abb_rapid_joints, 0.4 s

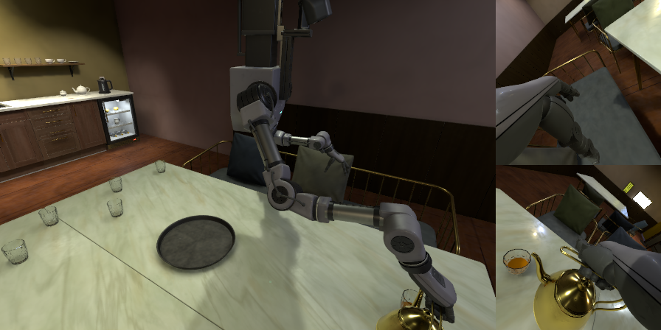R joints 28 31 70 31 -67 -1, 588 -524 218, -6 4 -100, 99 -15 -6, 0, tips 54 100 77, 22 44 77, 5 49 81, -11 41 67, -30 51 78. L joints -21 26 118 16 -58 14, 378 370 149, 0 0 -100, -100 0 0, 96, tips 15 12 123, 26 -105 124, 5 -106 125, -16 -106 122, -40 -102 103. Torso joints 565. Base. Camera 301 -1072 792, -29 87 -41, 95 32 1
T_ROB_R: MoveAbsJ [27.9,31.4,70.2,30.7,-67.3,-1.5], vmax, fine, tool0;
T_ROB_R: g_MoveTo 0.0;
T_ROB_R: Set_thumb [54.1,99.7,77.4];
T_ROB_R: Set_index [21.5,44.1,76.6];
T_ROB_R: Set_middle [5.0,49.2,81.5];
T_ROB_R: Set_ring [-11.4,41.1,67.1];
T_ROB_R: Set_little [-29.6,51.3,77.8];
T_ROB_L: MoveAbsJ [-21.3,26.4,118.2,15.8,-58.2,14.3], vmax, fine, tool0;
T_ROB_L: g_MoveTo 96.0;
T_ROB_L: Set_thumb [15.0,12.0,123.1];
T_ROB_L: Set_index [25.9,-105.4,124.4];
T_ROB_L: Set_middle [5.0,-106.2,125.3];
T_ROB_L: Set_ring [-16.1,-106.3,121.7];
T_ROB_L: Set_little [-39.7,-102.0,103.2];
Set_torso [564.8];
Set_base [0.0,0.0,0.0];

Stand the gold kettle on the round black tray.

T_ROB_R: MoveAbsJ [28.3,25.3,67.9,17.9,-64.8,-1.3], vmax, fine, tool0;
T_ROB_R: Set_thumb [54.7,99.9,77.6];
T_ROB_R: Set_index [21.5,43.8,75.2];
T_ROB_R: Set_middle [5.0,49.5,79.9];
T_ROB_R: Set_ring [-11.4,41.3,65.6];
T_ROB_R: Set_little [-29.7,50.8,77.2];
T_ROB_L: MoveAbsJ [-21.0,26.0,118.0,15.8,-58.2,14.1], vmax, fine, tool0;
Set_base [-0.2,0.0,0.0];
